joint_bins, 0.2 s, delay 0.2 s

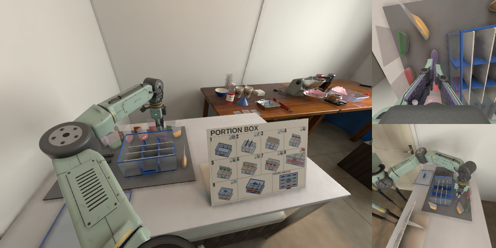R joints -33 105 89 79 -105 -93 63, 809 -78 99, 1 0 -100, -94 34 -1, 2. Torso joints 619. Base. Camera 238 -29 543, 75 -27 -60, -34 -94 0

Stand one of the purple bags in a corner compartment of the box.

131 139 122 117 120 117 126 4 128 128 128 128
